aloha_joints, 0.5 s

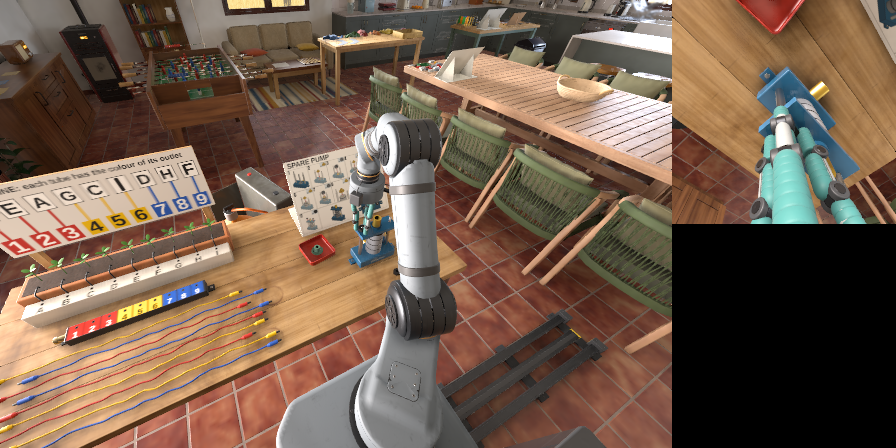R joints 47 -31 31 95 -17 64 -124, 539 -220 175, 0 0 -100, 100 1 0, 26. Torso joints 789. Camera 13 134 806, 64 -31 -70, -44 -90 0
[0.820, -0.541, 0.533, 1.652, -0.300, 1.122, -2.171, 0.20, 0.789]

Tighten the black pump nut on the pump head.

[0.699, -0.373, 0.507, 1.700, -0.291, 1.091, -1.016, 0.17, 0.789]
